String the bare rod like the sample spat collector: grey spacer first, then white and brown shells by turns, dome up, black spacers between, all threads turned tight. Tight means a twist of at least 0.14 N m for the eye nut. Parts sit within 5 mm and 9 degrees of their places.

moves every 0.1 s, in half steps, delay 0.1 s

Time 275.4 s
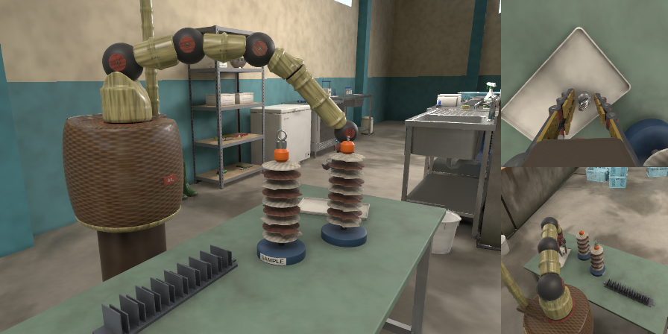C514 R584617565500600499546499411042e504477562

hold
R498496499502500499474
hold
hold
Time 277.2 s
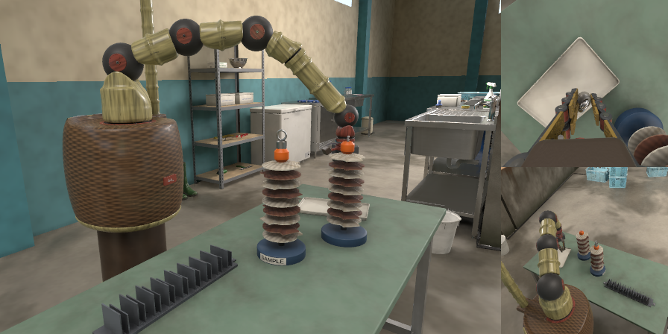C514 R584600564501600500546499411026e502462561

R489392453
R487396448
R484396446
R485394448
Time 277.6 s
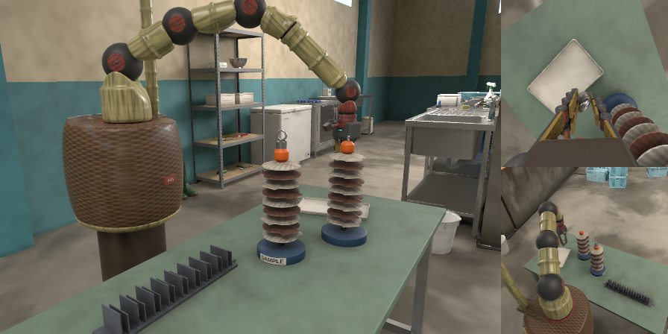C514 R582579555501600500546500411026e496445556

R485394448
R485394448
R484396446
R487394448
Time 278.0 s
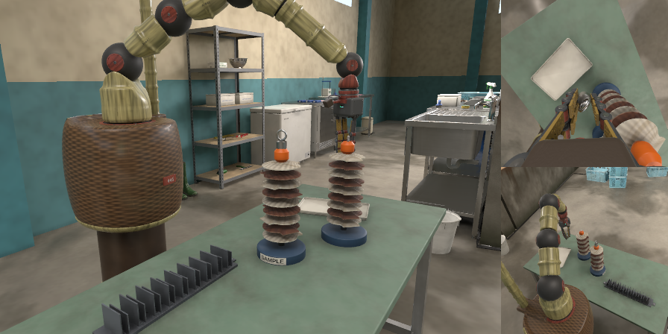C514 R579558545501600500546500411026e490431550

R487394448
R485396448
R484398446
R483404440
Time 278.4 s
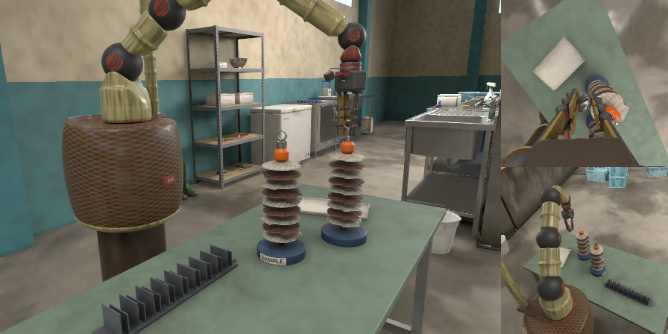C514 R576535533501600500546500411026e480418545

R483414436
R480444431
R482470430
R484492446
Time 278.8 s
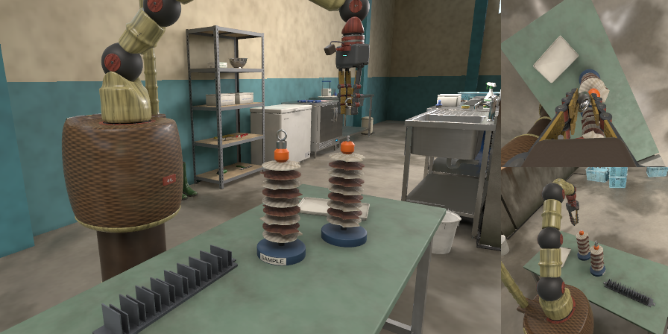C514 R574521522501600500546500411026e476413540

R490496465
R491498484
R493496490
hold
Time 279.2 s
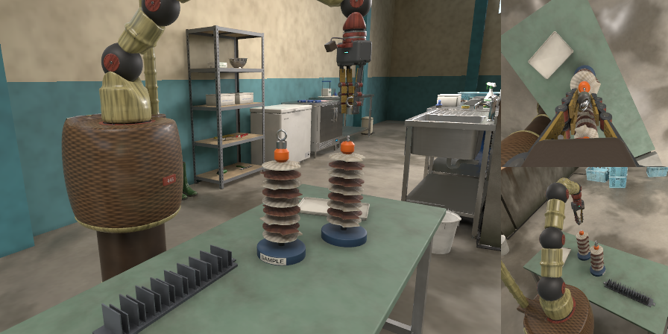C514 R572521513500600500546500411026e475413537

hold
hold
hold
hold
R496498501500494500500
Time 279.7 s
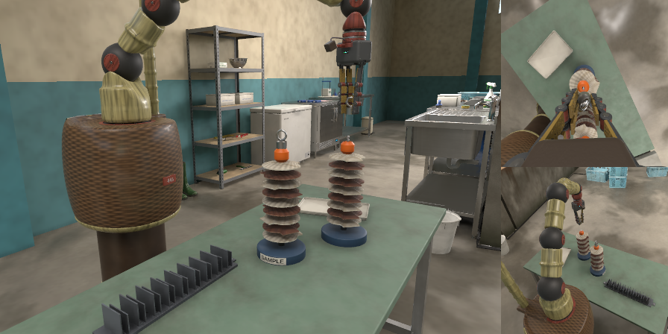C514 R572521513500600500546500411026e475413536

R496500499500486500500
R496504499500474500500
R496506499500464500500
R496512501500448500500
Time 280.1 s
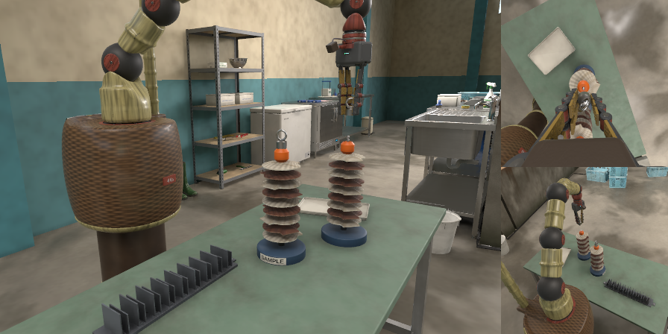C514 R572522513500600500557500418026e476414536

R496516501499436498500e515514496
R496520499499424498500e517516495
R496520499499418498500e517518495
R494522500500414500500e519524494
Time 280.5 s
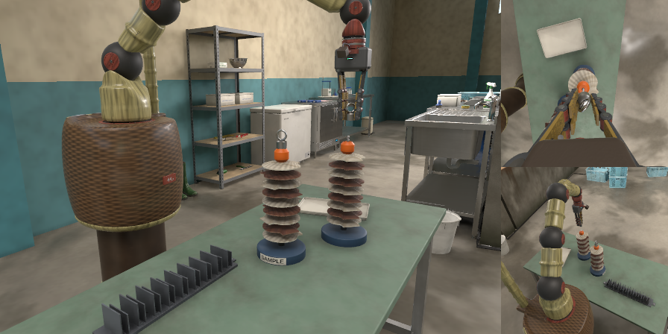C514 R572526513501600500588499453026e477414536

R496520501502414499500e517522495
R496520501502414499500e517522495
R496520499500418500500e517522495
R494518500499426498500e516522497
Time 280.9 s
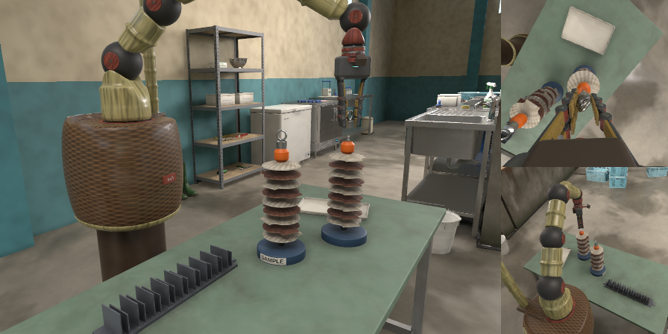C514 R572532513500600501599500511026e478416536

R496514499499438498500e515520496
R494510500500452500500e515520496
R496504499500464500500e515518496
R496502501500476500500
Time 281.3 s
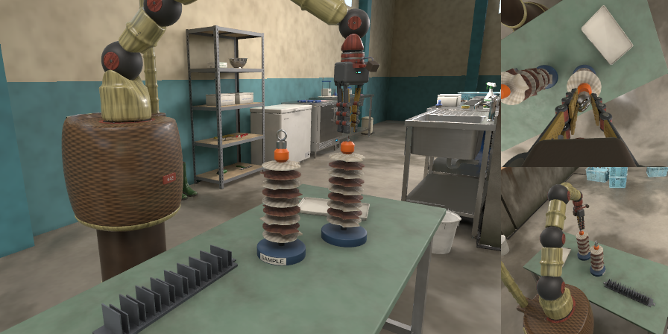C514 R571535513500600500587500550026e479418536

R498500501500486500500
R498498499500492500500
hold
hold
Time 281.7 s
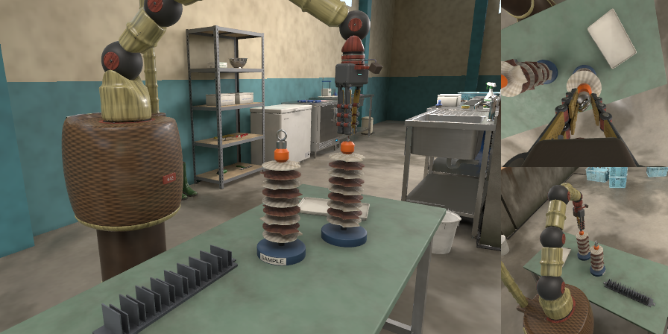C514 R572536513500600500581500559026e480418536

hold
R496500499
R496508499
R496512499
R496512499
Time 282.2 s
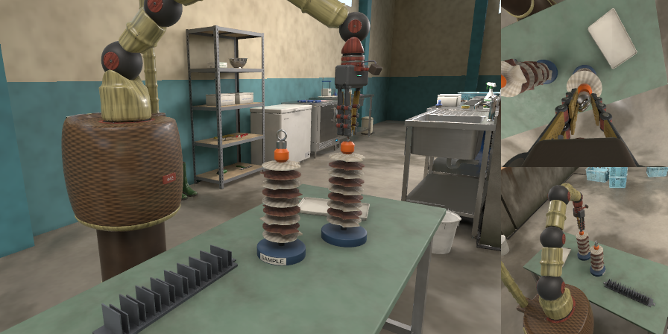C514 R571537513500600500581500558026e480419535

R496506499
hold
hold
hold
R496500499
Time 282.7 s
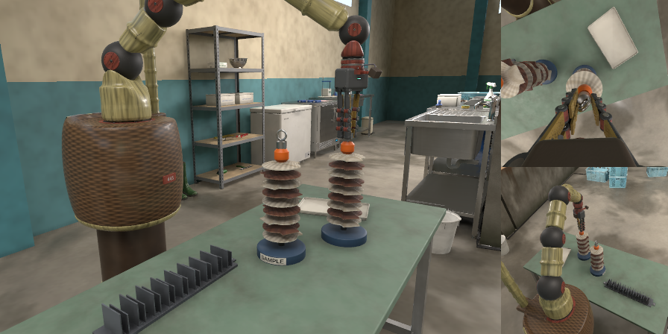C514 R571539513500600500581500558026e480419535

R496506499
hold
hold
R496502499500544500500
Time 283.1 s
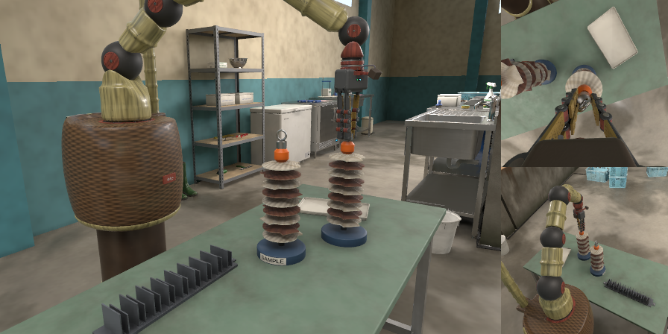C514 R571540513500600501581499558026e481420535

R496502499500590500500
R496502499501614502500
R496500499501616502500
R496500499501618502500
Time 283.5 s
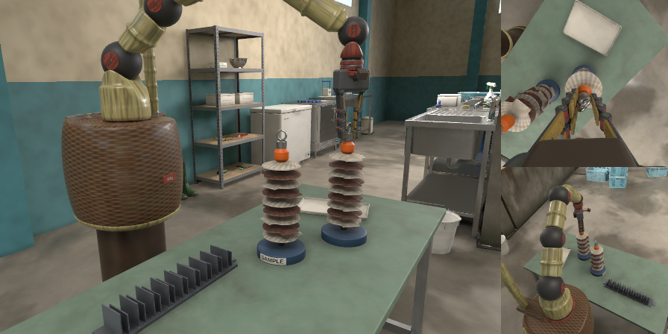C514 R571540513501600501600499493026e480420535

R496500499499618502500
R496500499501618502500
R496500499501618502500
R496500499501618502500
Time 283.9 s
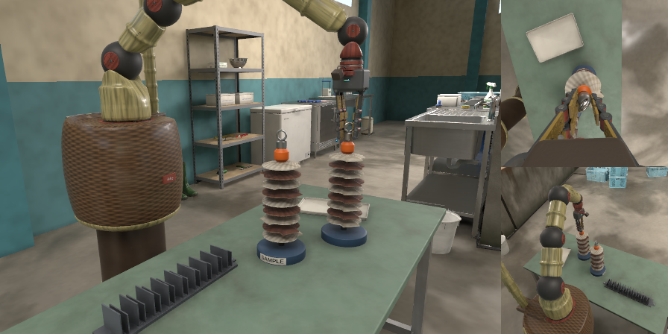C514 R571540513501600500570499429026e480420535

R496500499501618502500
R496500499502618499500
R496500499502618499500
R498500499502618499500
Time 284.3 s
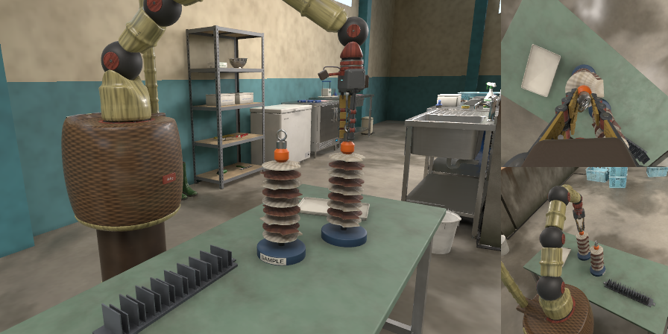C514 R571540513501600499496499400026e480420536

R498500499502616499500
R498500499500616500500
R498500499500618500500
R498500499500618500500
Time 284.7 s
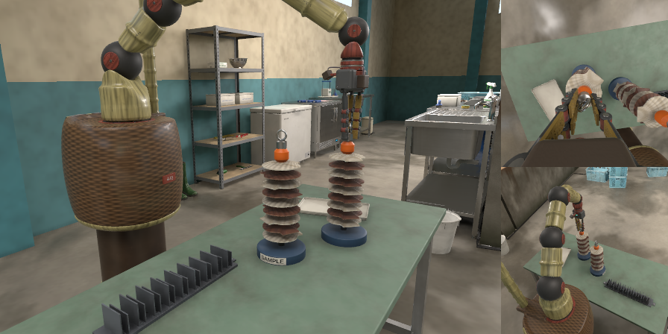C514 R571540513499600499425499434026e481420536

R498500499500618500500
R498500499499618498500
R498500499499618498500
R498500499499618498500
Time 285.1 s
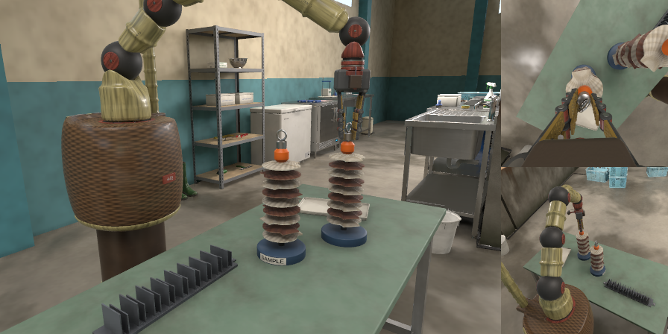C514 R571540513499600500401499511026e481421535

R498500499499618498500
R498500499499618498500
R498500499498618499500
R498500499498618501500
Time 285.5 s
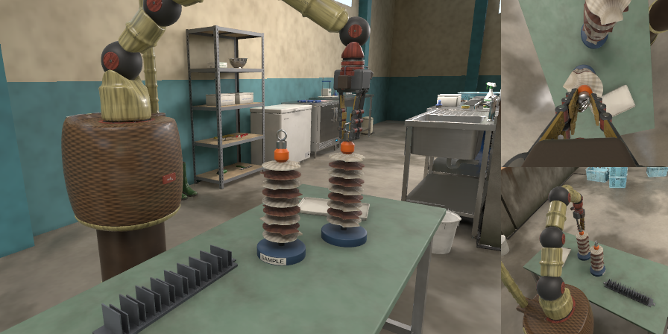C514 R571540513499600501449499586026e481421535

R498500499498610501515
R498500499498572499500
hold
hold
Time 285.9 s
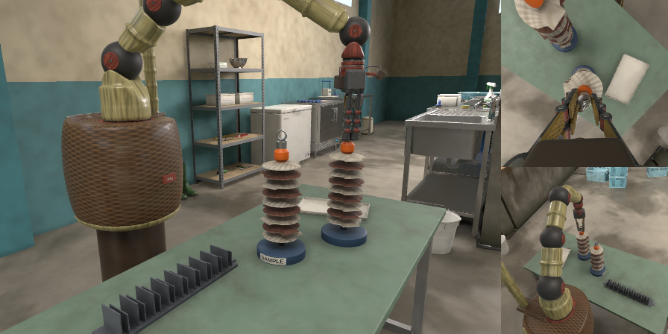C514 R571540513500600501498499600026e481421535

hold
R496496499500502500500
hold
hold
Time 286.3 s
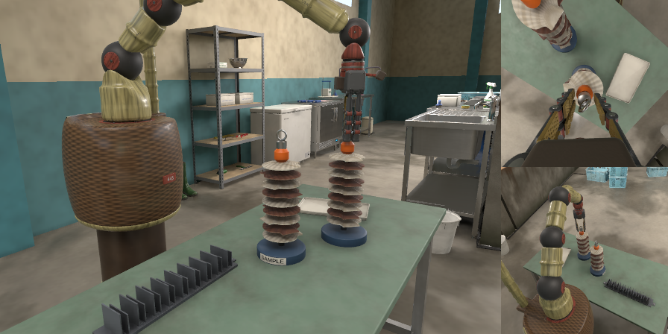C514 R571540513499600501499499600041e481421535

hold
hold
R498498499500454500500
R498498499500408500500
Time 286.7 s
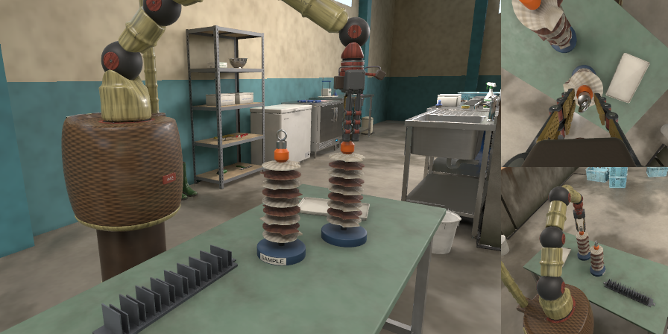C514 R571540513499600501497499600041e481421535

R498496499499384498500
R496496499499384498500
R496494499500384500500
R496496499500384500500
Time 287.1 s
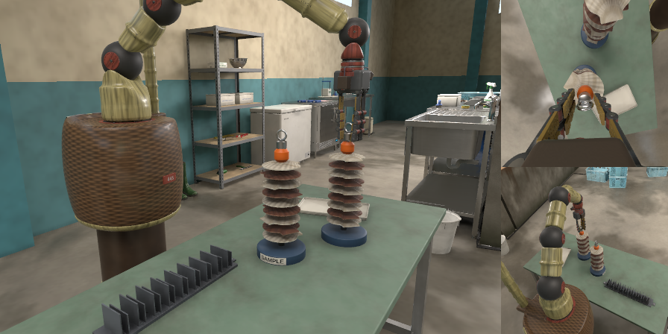C514 R571540513500600500426500568041e481421535

R498496499502384499500
R496496499502384499500
R496496499500382500500
R496496499500382500500
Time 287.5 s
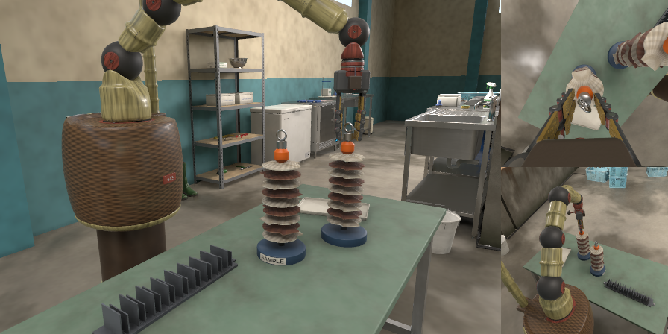C514 R571540513500600500400500492041e481421535

R496496501500384500500
R498496499500384500500
R498496499500384500500
R498496499500384500500
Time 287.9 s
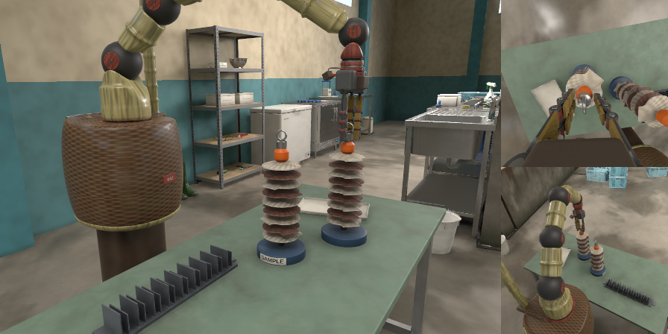C514 R571540513500600499438499421041e480421536

R496496499502384499500
R496496499502384499500
R496496499500384500500
R498496501499384498500
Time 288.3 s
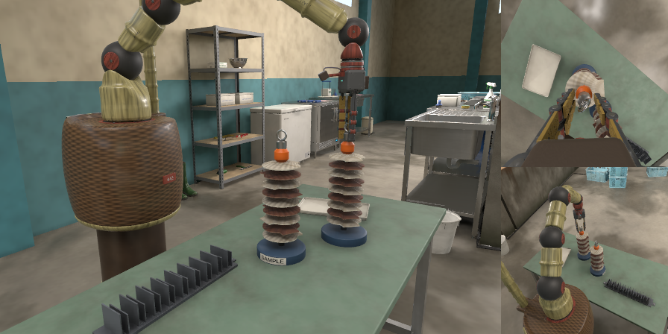C514 R571540513500600500515500401041e480421535

R498496501500382500500
R496496499500382500500
R496498499500384500500
R496496499502384499500
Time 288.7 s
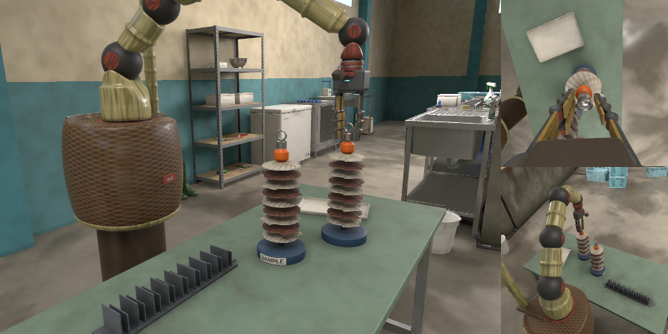C514 R571540513500600500583500445041e480421535

R496496499502384499500
R498496499502384499500
R498498499499384498500
R498496499499384498500
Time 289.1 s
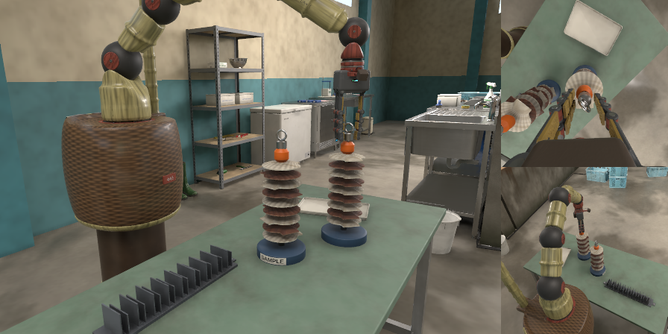C514 R571540513500600501597500523041e480421535

R496496501499384498500
R496496501500390500500
R496496499500428500500
R496496499
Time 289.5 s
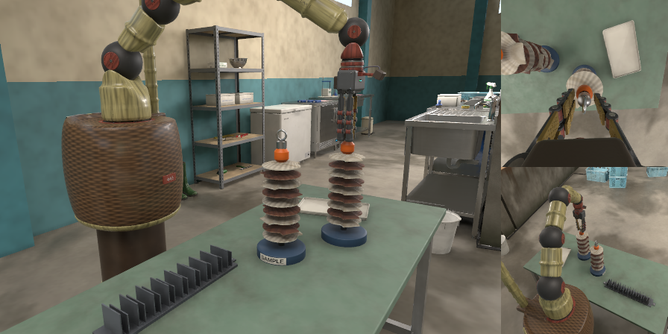C514 R571540513500600500553500585041e480421535

hold
R496496499500500500475
hold
hold
hold
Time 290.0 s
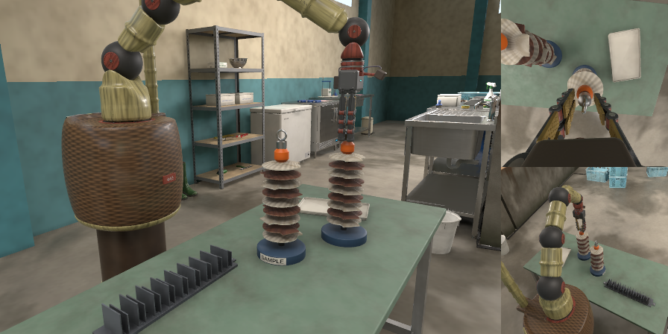C514 R571540513500600500548500587041e480421535

hold
hold
hold
hold
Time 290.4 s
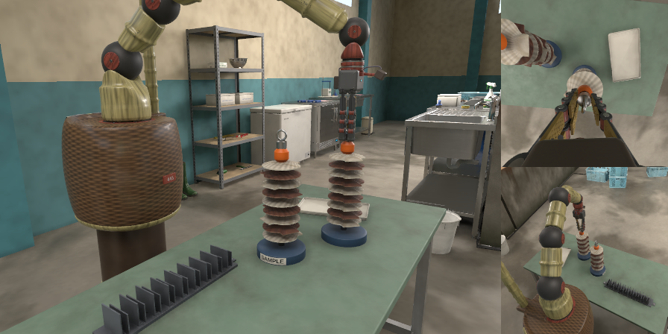C514 R571540513500600500548500587027e480421535

R496496499500508500500
R496496499500546500500
R496496499500588500500
R496496499500612500500
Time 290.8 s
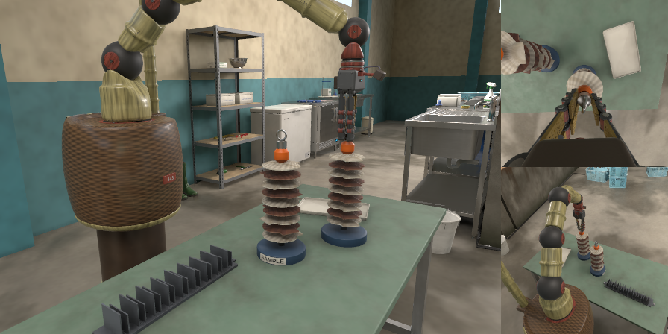C514 R571540513500600500565500576026e480421535

R496496499500616500500
R496496499500616500500
R496496499500616500500
R496496499500616500500
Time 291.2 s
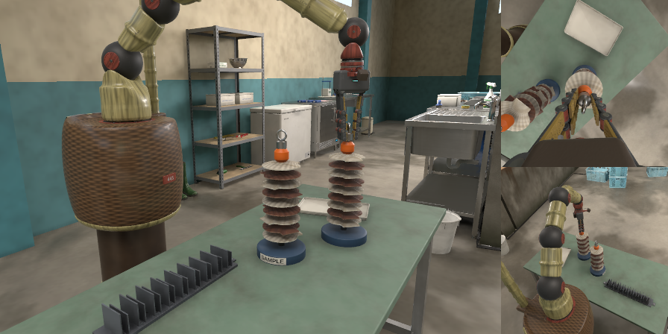C514 R571540513500600500600500504026e480421535

R496496499500616500500
R496496499500616500500
R496496499500618500500
R496496499500618500500
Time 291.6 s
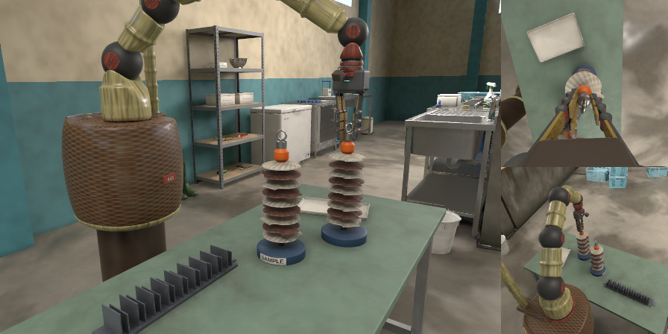C514 R571540513501600500571499430026e480421535

R496496499501616502500
R496496499501616502500
R496496499500616500500
R496496499500618500500
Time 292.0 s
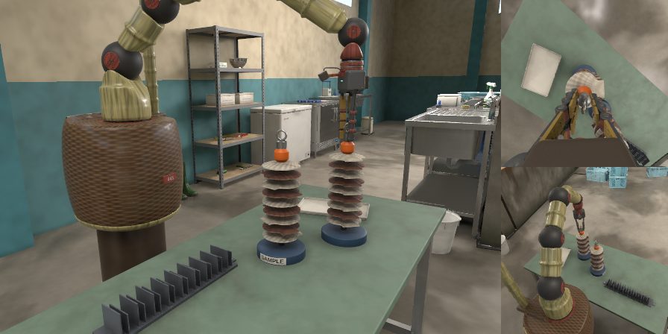C514 R571540513501600500497500400026e480421535

R496496499501618502500
R496496499501616502500
R496496499500616500500
R496496499500616500500
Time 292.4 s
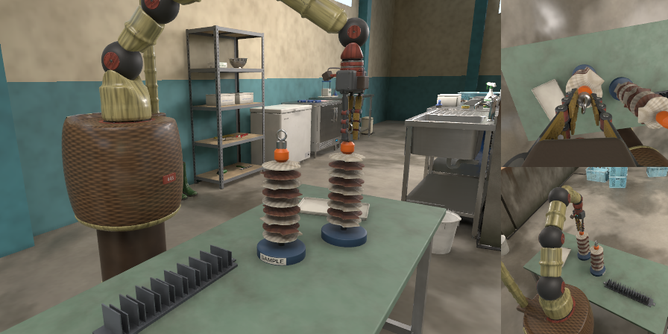C514 R571540513500600500425500434026e480421536

R498496499500616500500
R498496499500616500500
R498496499501618502500
R498496499501618502500
